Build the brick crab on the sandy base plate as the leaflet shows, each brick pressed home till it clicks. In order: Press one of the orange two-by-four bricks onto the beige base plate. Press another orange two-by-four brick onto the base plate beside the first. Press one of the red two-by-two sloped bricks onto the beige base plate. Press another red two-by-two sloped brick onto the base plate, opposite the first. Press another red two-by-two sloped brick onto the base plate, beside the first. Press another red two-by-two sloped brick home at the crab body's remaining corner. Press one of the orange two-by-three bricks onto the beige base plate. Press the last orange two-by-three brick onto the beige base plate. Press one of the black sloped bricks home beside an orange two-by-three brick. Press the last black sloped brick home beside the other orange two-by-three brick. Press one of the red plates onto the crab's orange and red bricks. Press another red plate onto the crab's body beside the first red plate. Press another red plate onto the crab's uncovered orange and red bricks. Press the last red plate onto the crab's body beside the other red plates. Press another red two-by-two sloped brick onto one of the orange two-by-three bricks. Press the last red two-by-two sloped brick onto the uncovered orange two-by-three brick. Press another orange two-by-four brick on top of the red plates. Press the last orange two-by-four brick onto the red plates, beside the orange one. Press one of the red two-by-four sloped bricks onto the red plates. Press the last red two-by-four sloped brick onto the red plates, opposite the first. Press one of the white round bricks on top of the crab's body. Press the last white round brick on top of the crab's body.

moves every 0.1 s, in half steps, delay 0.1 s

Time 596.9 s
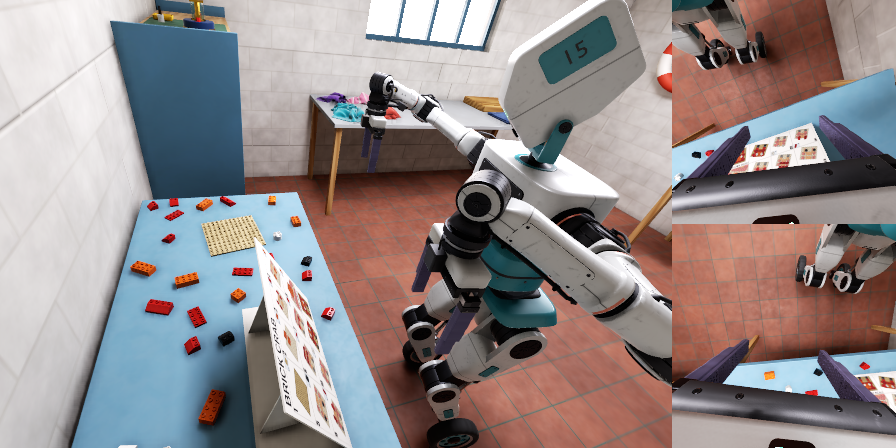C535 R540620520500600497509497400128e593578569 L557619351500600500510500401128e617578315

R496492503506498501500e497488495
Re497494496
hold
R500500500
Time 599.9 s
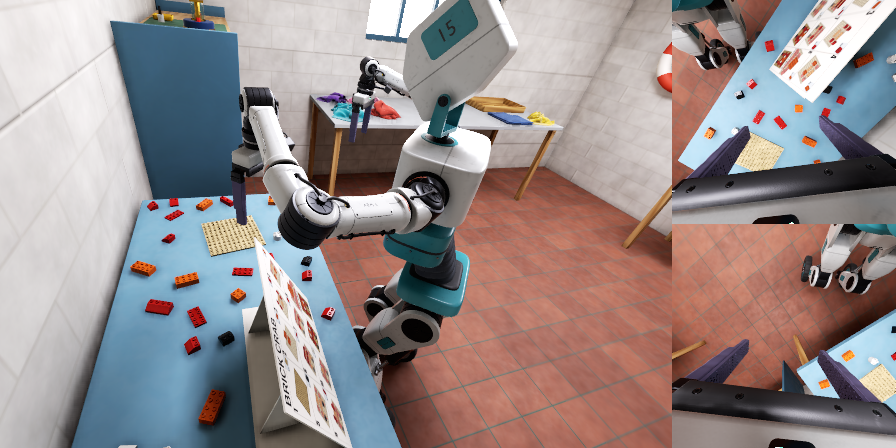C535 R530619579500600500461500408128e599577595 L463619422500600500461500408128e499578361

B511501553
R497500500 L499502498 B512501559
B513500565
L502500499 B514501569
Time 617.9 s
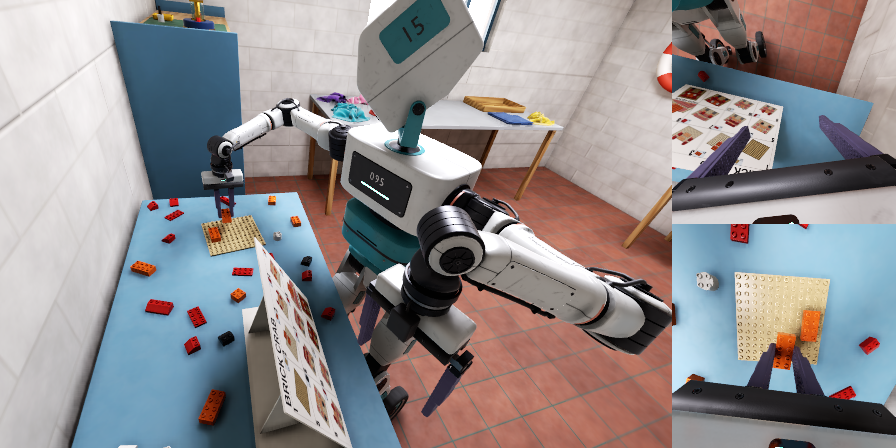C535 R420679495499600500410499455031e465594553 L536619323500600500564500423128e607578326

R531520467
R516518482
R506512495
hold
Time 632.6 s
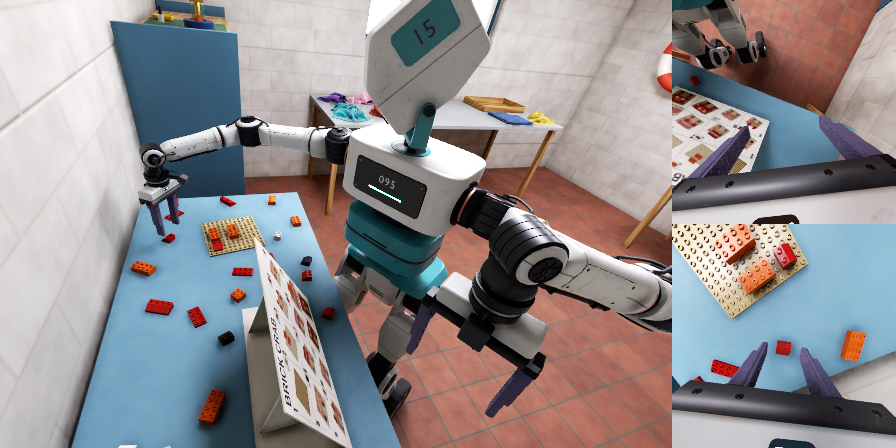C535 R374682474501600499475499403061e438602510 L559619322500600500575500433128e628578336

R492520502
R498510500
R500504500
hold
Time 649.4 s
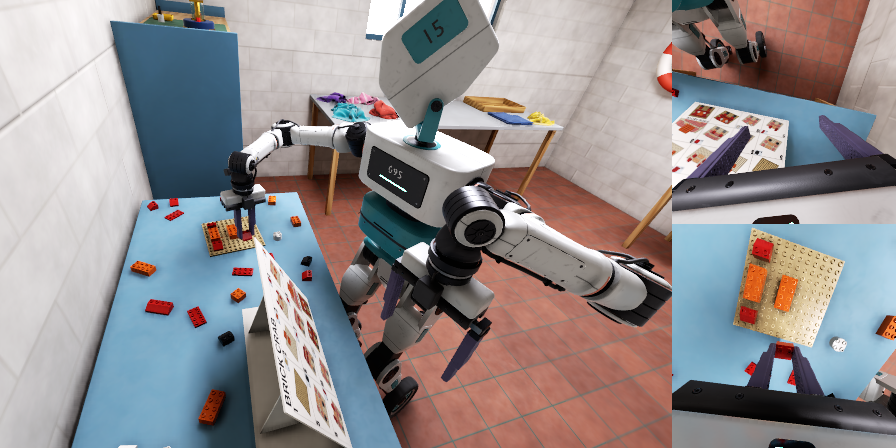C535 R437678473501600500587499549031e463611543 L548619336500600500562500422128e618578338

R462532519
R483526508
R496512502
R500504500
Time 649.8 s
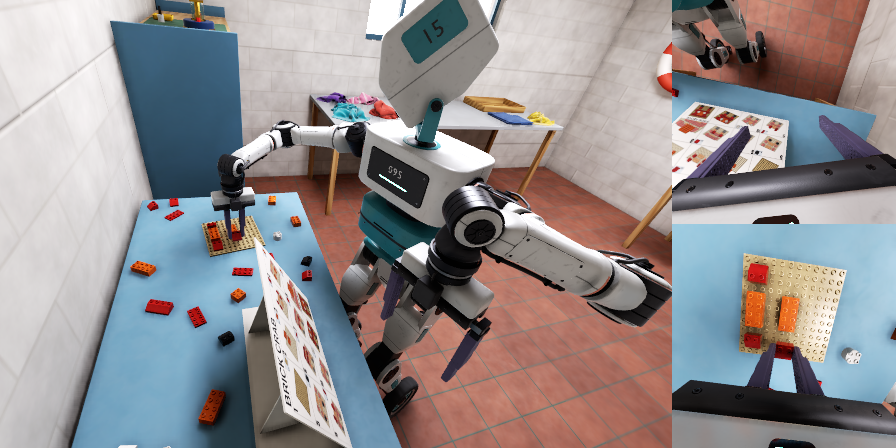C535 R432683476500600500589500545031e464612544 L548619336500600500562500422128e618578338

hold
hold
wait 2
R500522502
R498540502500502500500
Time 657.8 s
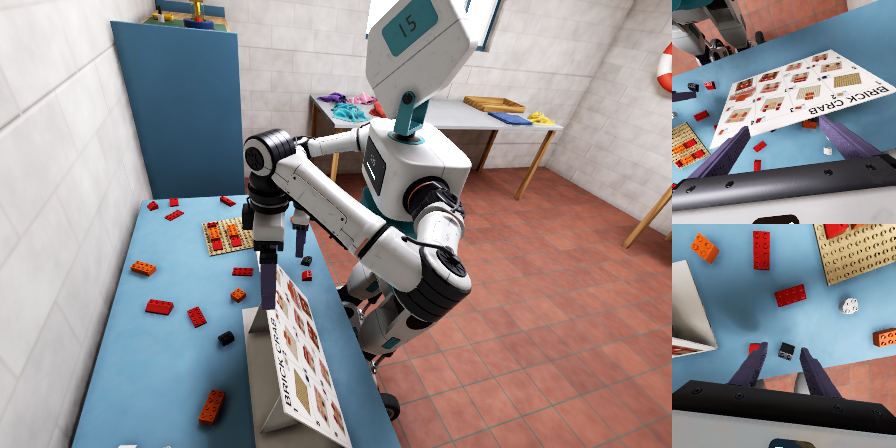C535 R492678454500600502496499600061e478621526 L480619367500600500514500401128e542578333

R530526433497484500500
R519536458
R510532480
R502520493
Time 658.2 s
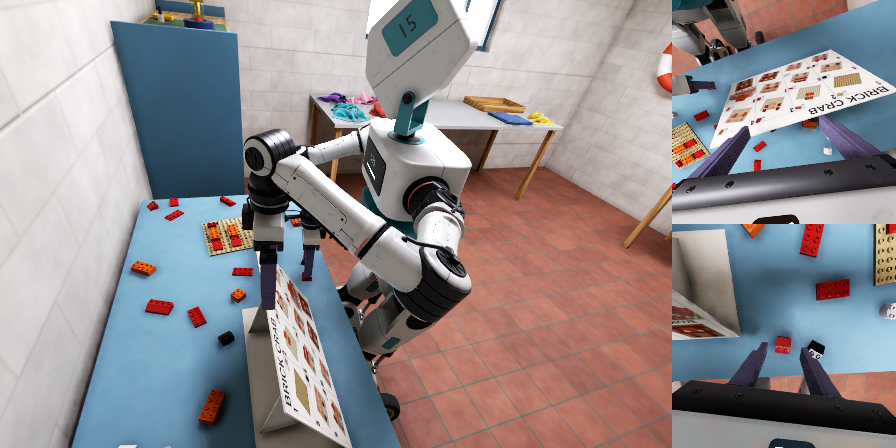C535 R497684444500600501488499599061e479624516 L480619367500600500514500401128e542578333

hold
R498504501
hold
R501500502
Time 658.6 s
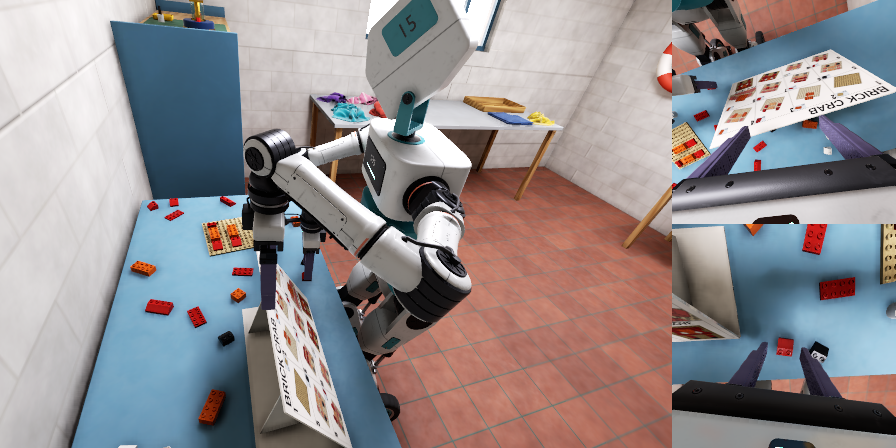C535 R497685443500600500489500599061e480625516 L480619367500600500514500401128e542578333

hold
hold
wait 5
R501510502500500500486
R502522503
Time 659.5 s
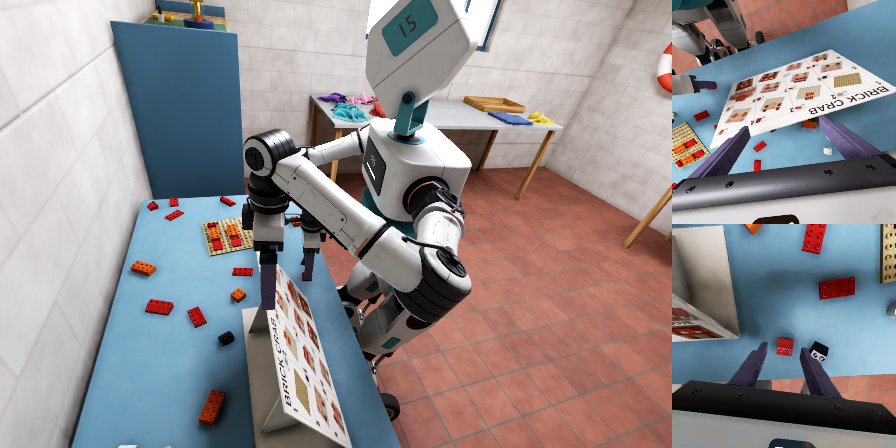C535 R497685444500600500489500599061e480625516 L480619367500600500514500401128e542578333

R502528503
R500526500
R500518500
R500506500500500500460
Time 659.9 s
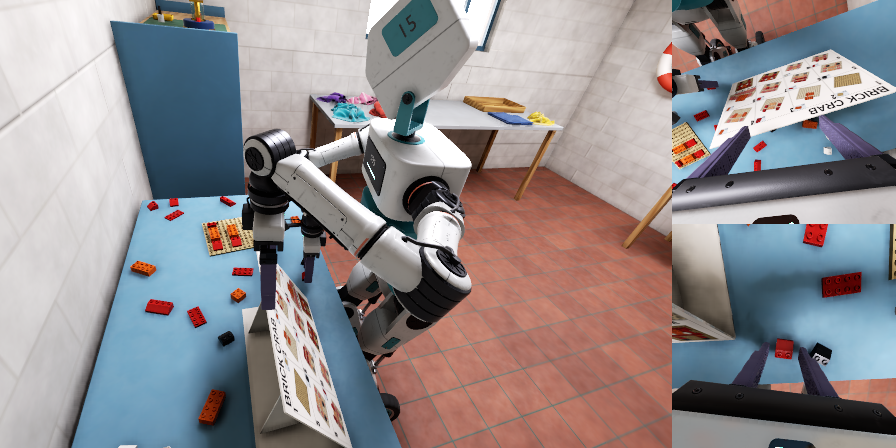C535 R498691444500600500489500599047e481627517 L480619367500600500514500401128e542578333

R500500500500500500460
R500500500500500500469
hold
R500496500
R500478500
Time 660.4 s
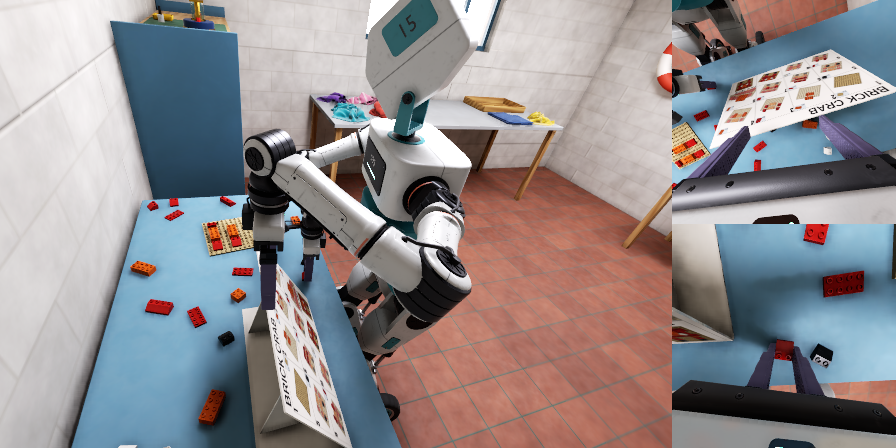C535 R498691444500600500489500599031e481627517 L480619367500600500514500401128e542578333

R497456502
R484440512500504500500
R465436526500510500500
R440456547500520500500
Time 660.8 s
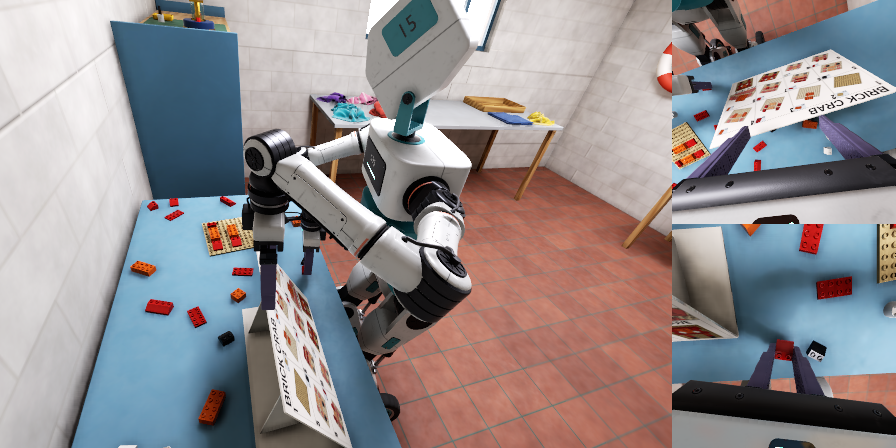C535 R495681446500600500491500600031e478622520 L480619367500600500514500401128e542578333

R419480563502532499500
R409494568502542499500
R405498571501546502500
R404500572501550502500
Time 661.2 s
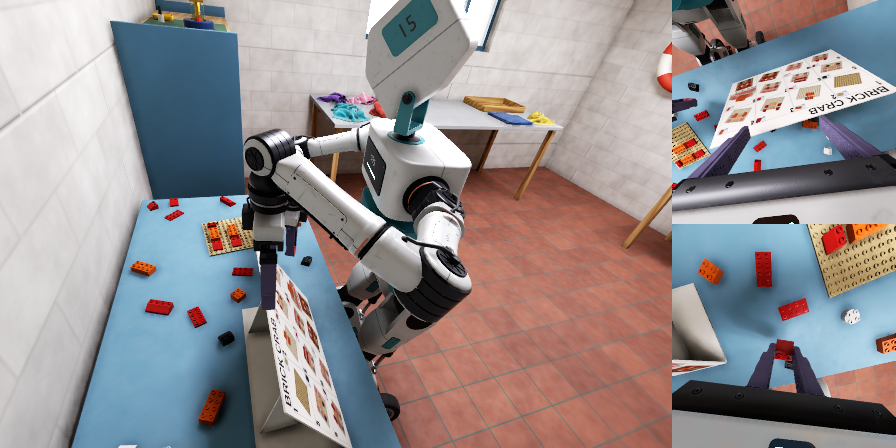C535 R477676460501600500518500598031e478619536 L480619367500600500514500401128e542578333

R404500572501554502500
R405500573501554502500
R405500573501554502500
R404500572500554500500
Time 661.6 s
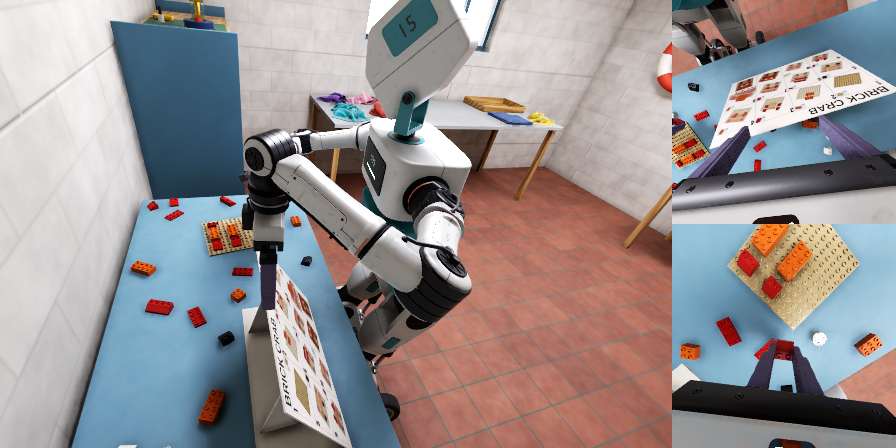C535 R455676476501600500556499583031e480617547 L480619367500600500514500401128e542578333

R404500572498550501500
R405500571500546503500
R408502571502540503500
R412506566501532502500
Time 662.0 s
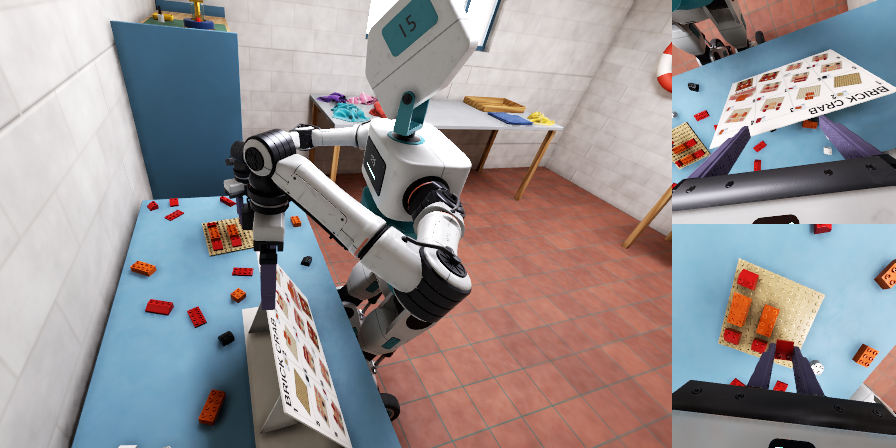C535 R434676492501600500583499556031e481615550 L480619367500600500514500401128e542578333

R422512559501522502500
R444524542501510502500
R465530524
R483526510
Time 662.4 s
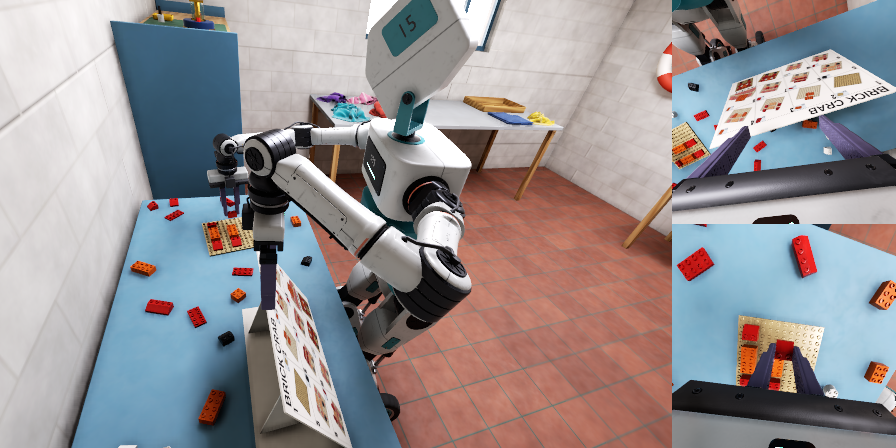C535 R419680504502600499590499544031e480614547 L480619367500600500514500401128e542578333

R494514502
R502506499501500502500
hold
hold
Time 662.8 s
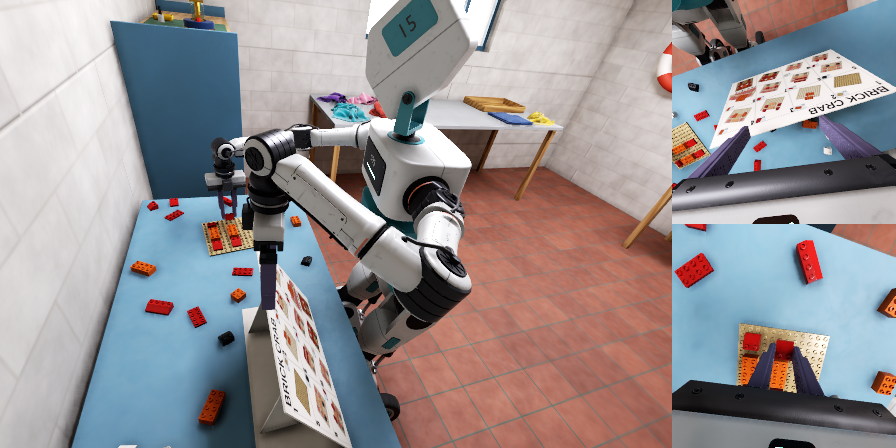C535 R418683505500600500590500544031e480615547 L480619367500600500514500401128e542578333

hold
hold
R499520498
R499538496
R498534497
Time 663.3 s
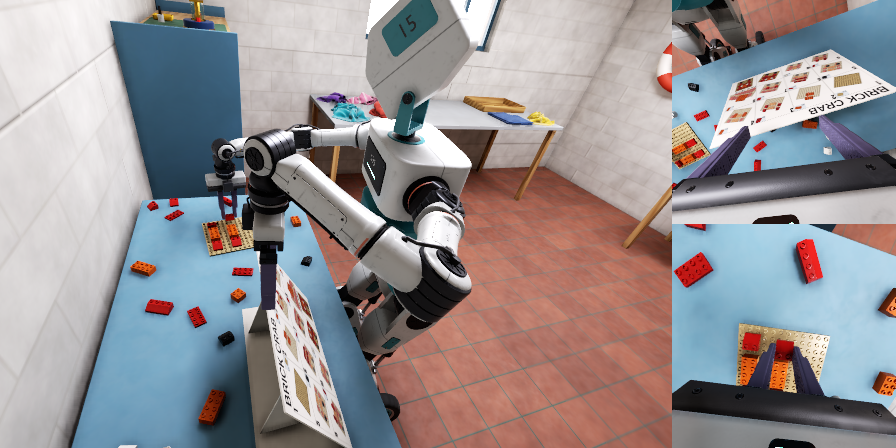C535 R418686504501600500590499544031e480616546 L480619367500600500514500401128e542578333

R496518501
R502504499
R508500497
hold
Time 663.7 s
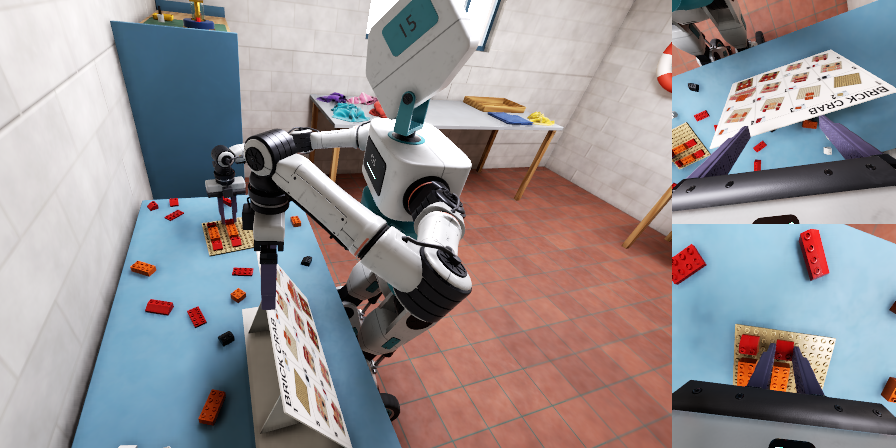C535 R418689504500600500590500544031e480617546 L480619367500600500514500401128e542578333

R504500502
R496500505
R489504506
R493512500
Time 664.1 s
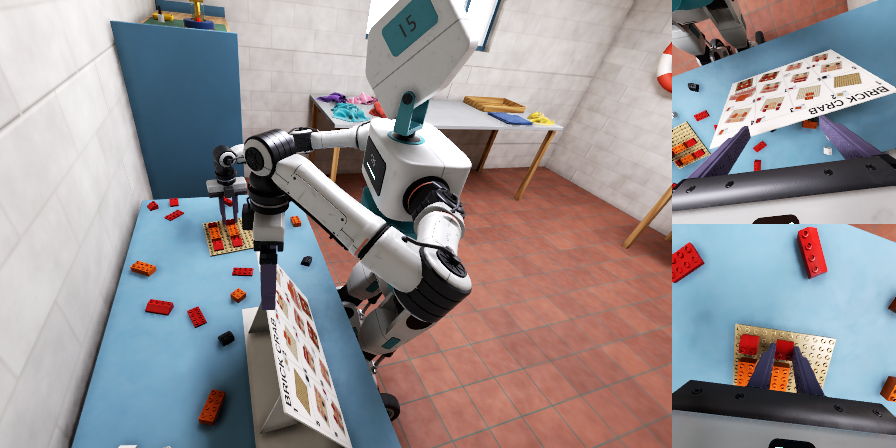C535 R418689504501600500590499544031e480617546 L480619367500600500514500401128e542578333

R502520499
hold
hold
R502508499500500500505
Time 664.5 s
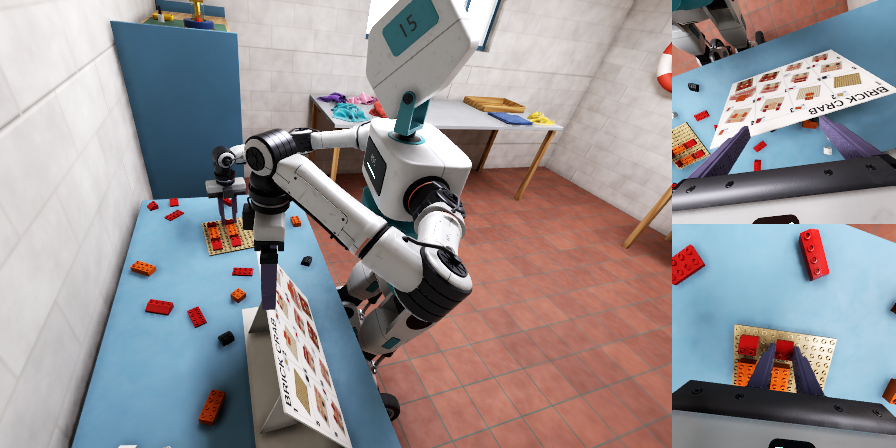C535 R418690504500600500590500544031e480617545 L480619367500600500514500401128e542578333

R500500500500500500512
hold
R500498500
hold
R500496500
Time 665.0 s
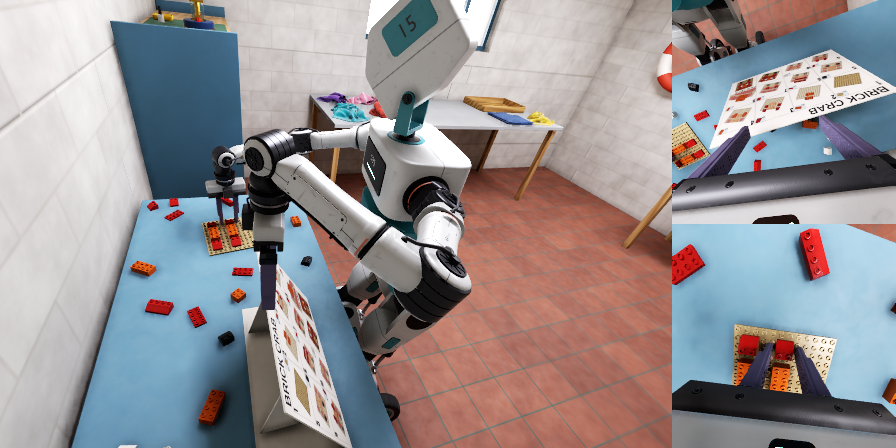C535 R418690504500600500590500544043e480617546 L480619367500600500515500401128e542578333

R500478500
R506458501500500500518
R536452508500502500500
R571456515
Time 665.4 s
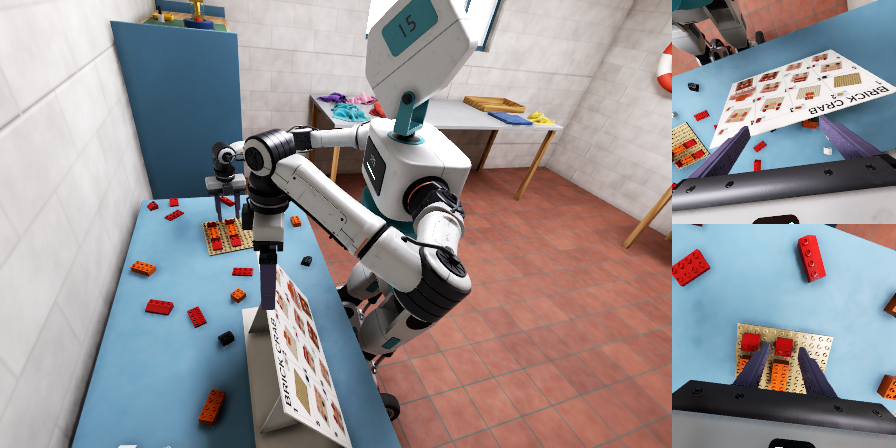C535 R419683504500600500590500544061e481615550 L480619367500600500514500401128e542578333

R596472521499504498500
R608488524
R614496525499504498500
R615498524500506497500
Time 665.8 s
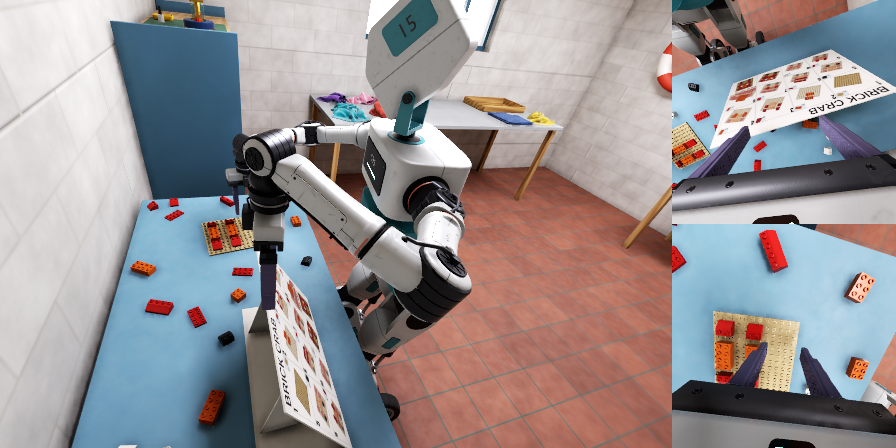C535 R440678509499600500591501542061e491615569 L480619367500600500514500401128e542578333

R615500524499506496500
R614502522499504496500
R608504521500504497500
R597510520500504497500
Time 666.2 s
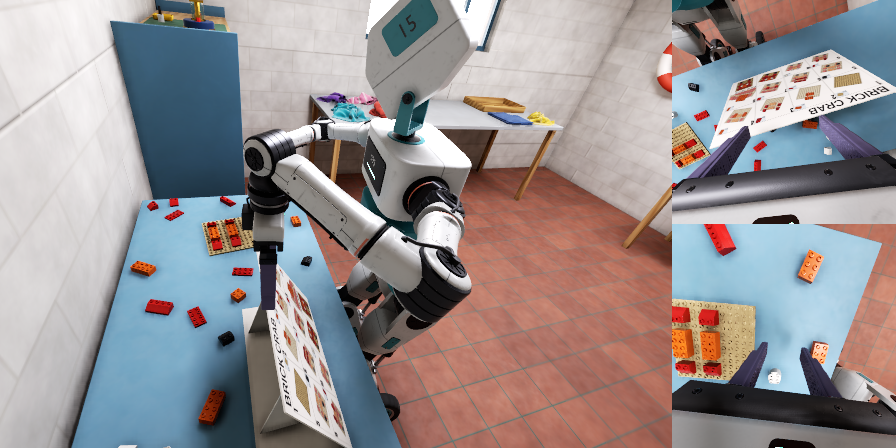C535 R462678514499600500592501538061e501615579 L480619367500600500514500401128e542578333

R574524515
R550534510
R525530504
R508520501
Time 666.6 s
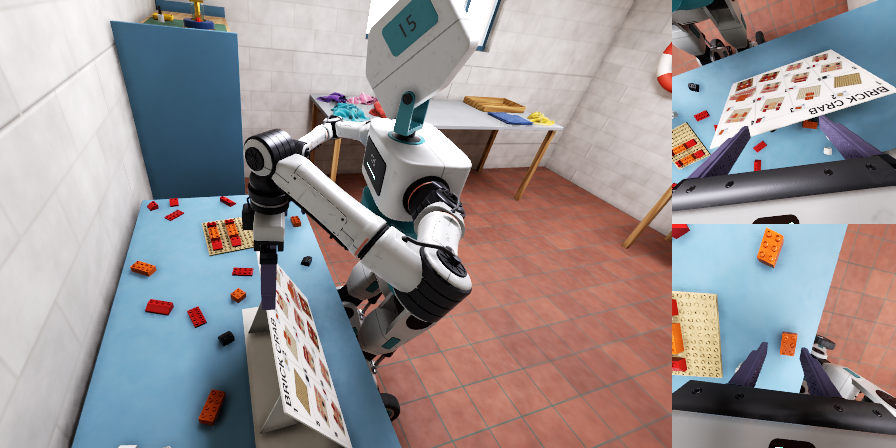C535 R480683518500600500593500537061e510614586 L480619367500600500514500401128e542578333

R500510500
hold
hold
R500500500
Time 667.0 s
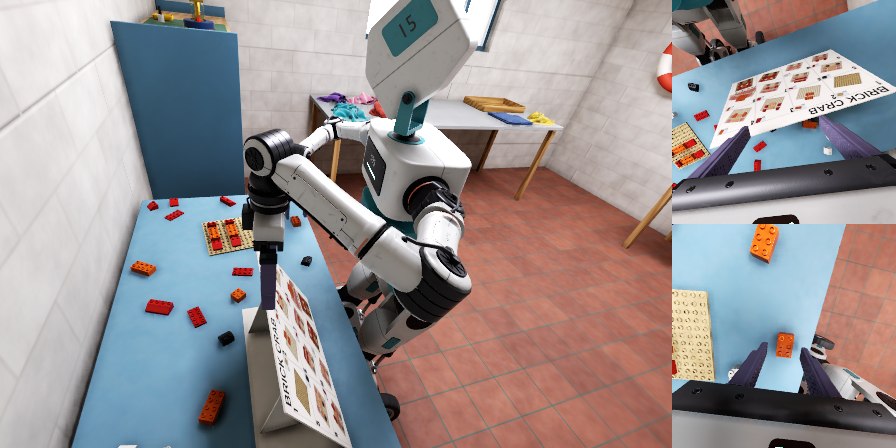C535 R480685518500600500593500537061e510615586 L480619367500600500514500401128e542578333

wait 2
R502512503500498500486
R504522505500496500500
R502528503
R501528502
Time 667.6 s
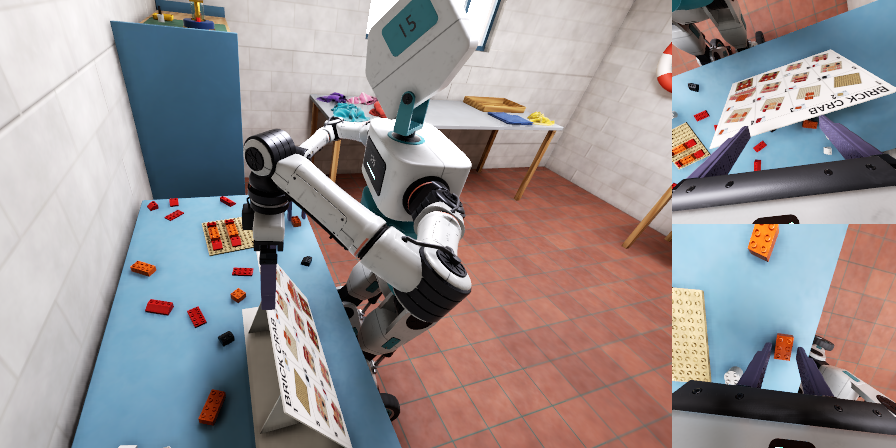C535 R480689518500600500592500538047e511616587 L480619367500600500514500401128e542578333

R500518500
R499506498500500500460
R500502500500500500460
R500500500500500500469
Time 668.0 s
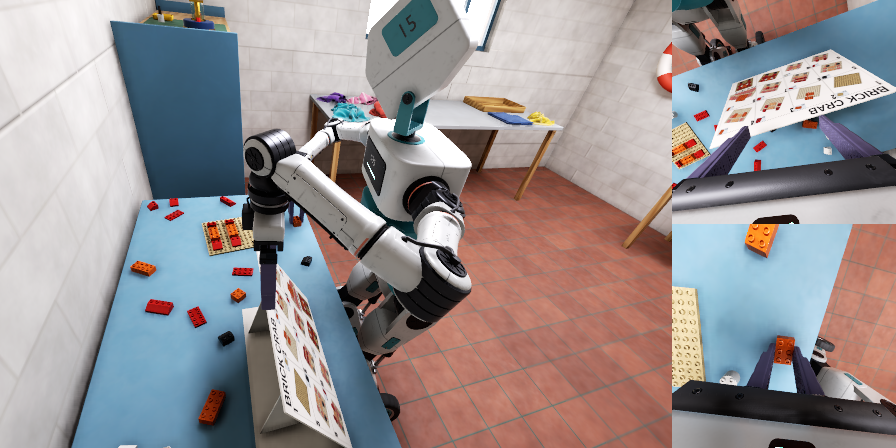C535 R480691518500600500592500538031e511617586 L480619367500600500514500401128e542578333

hold
R500498500
R500482500
R499462498500498500500e495482504
R485448486500488500500e480484493
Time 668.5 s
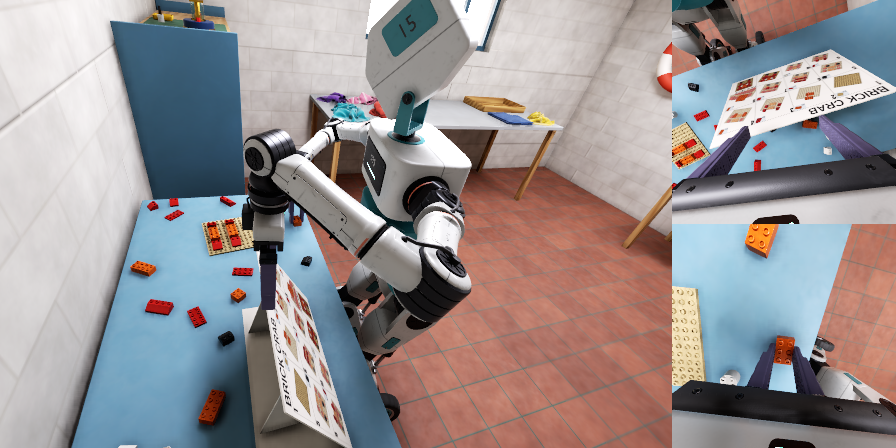C535 R480688518500600500592500539031e511615587 L480619367500600500514500401128e542578333

R468444474500472500500e463492478
R450460460500448500500e447502460
R440482450500428500500e440510447
R440494450500420500500e445508446
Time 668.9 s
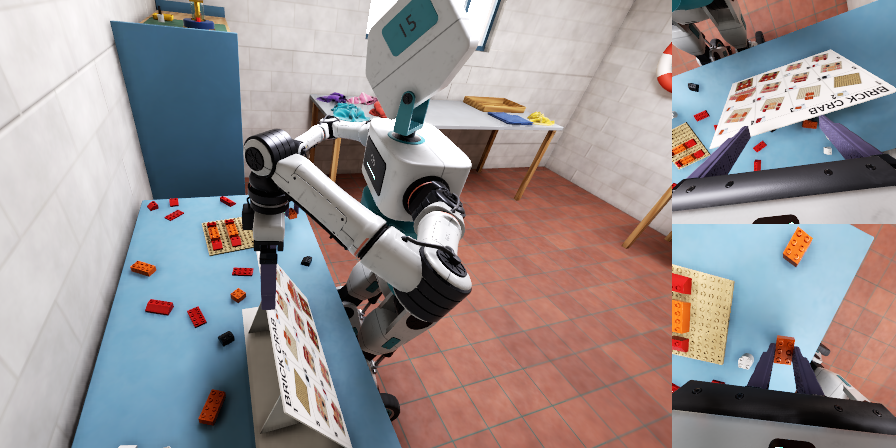C535 R472679511501600500576500564031e500615578 L480619367500600500514500401128e542578333

R442498453500418503500
R446500455500418503500
R448500457498418501500
R444500455498418501500
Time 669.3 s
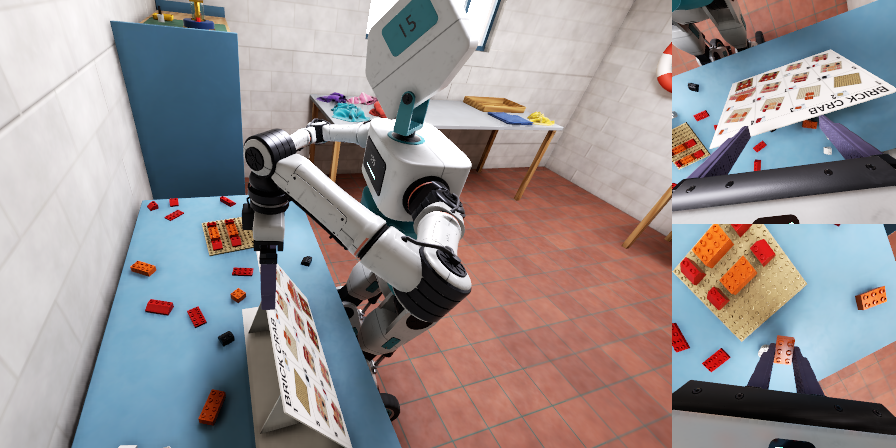C535 R460678501501600501523499597031e490616567 L480619367500600500514500401128e542578333

R441500452498418501500
R438504447500426503500
R436508445500440503500
R448516457498466501500
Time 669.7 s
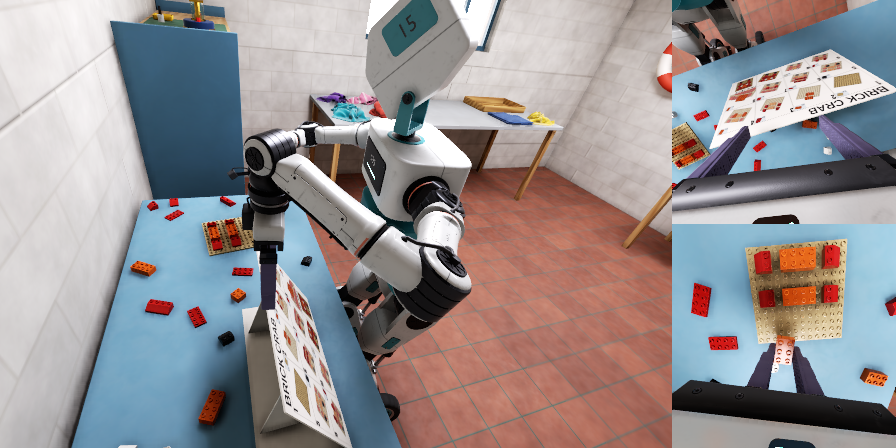C535 R446679489501600501466500594031e482615552 L480619367500600500514500401128e542578333

R464520472498488501500
R483516488
R495512496
hold
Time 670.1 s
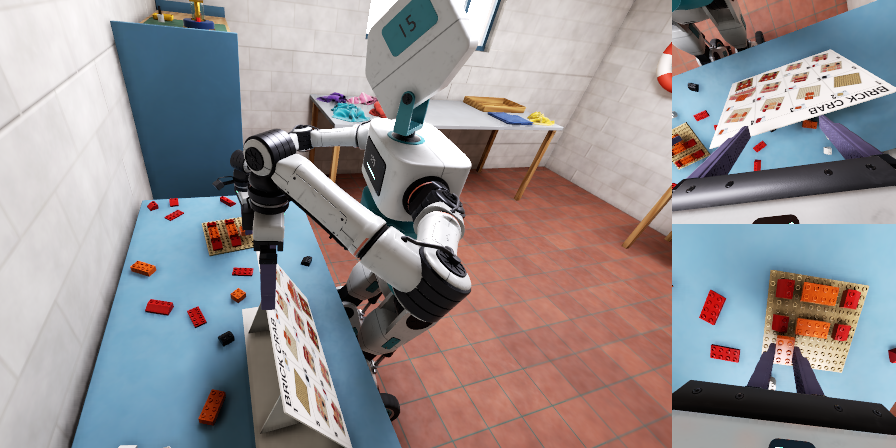C535 R440682484501600500456500590031e480616547 L480619367500600500514500401128e542578333

hold
hold
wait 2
R502502503
R504506505
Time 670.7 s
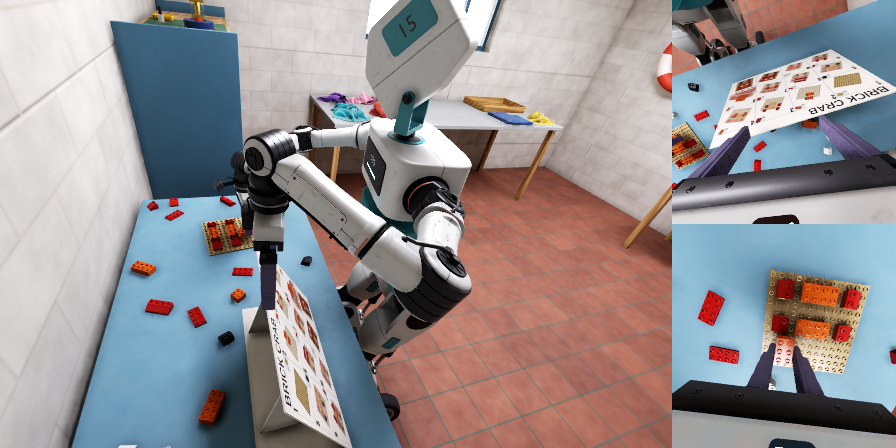C535 R440683484500600500456500590031e480616548 L480619367500600500514500401128e542578333

R500520503
R497534500
R494528499
R493514500
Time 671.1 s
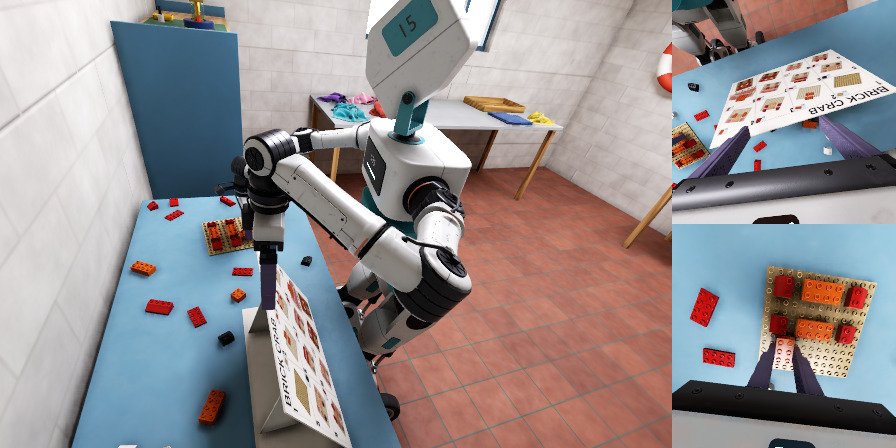C535 R440688485501600500456500590031e481617547 L480619367500600500514500401128e542578333

R498506497
R502506493
R505504494
R505502496
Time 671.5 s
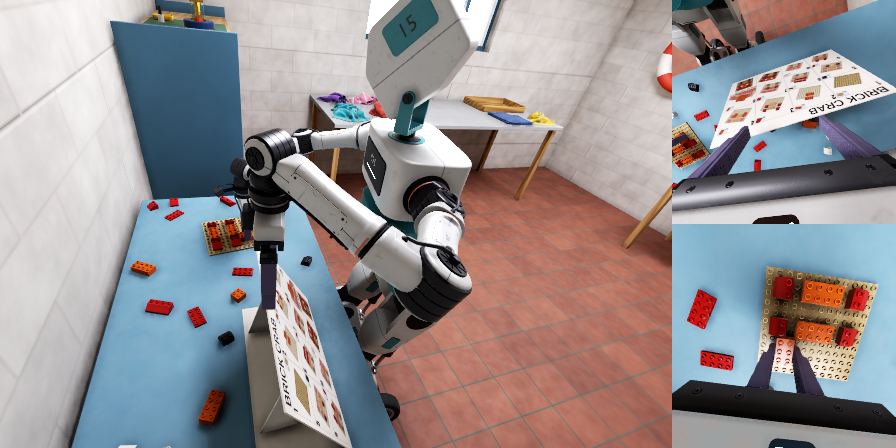C535 R439689484500600500456500590031e481618546 L480619367500600500514500401128e542578333

R503512500
R501524504500500500500
R501526504
hold
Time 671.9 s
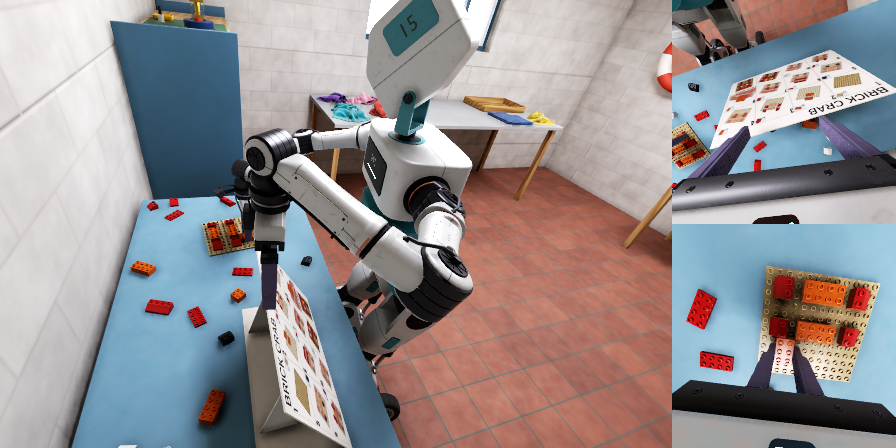C535 R439690484500600500456500590031e481619547 L480619367500600500514500401128e542578333

hold
R501510502500500500505
R500502500500500500512
R500500500
hold
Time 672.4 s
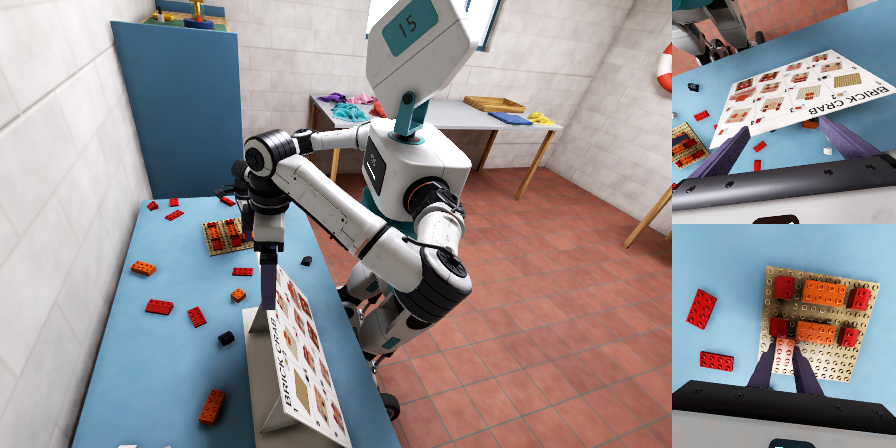C535 R439690484500600500456500590031e481619547 L480619367500600500515500401128e542578333

hold
R500494500
R500474500
R500454507500498500518
